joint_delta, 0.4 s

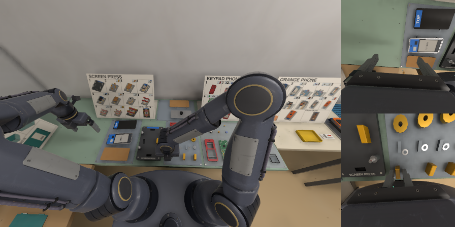R joints -37 40 16 126 -39 38 84, 246 26 26, 0 0 -100, 6 -100 0, 24. L joints 18 6 -17 103 -17 61 -28, 335 456 143, 0 0 -100, 0 -100 0, 110. Torso joints 482. Base. Camera 47 4 665, 62 2 -79, 3 -100 0

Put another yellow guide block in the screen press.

R502498505498502506492476 B500500500
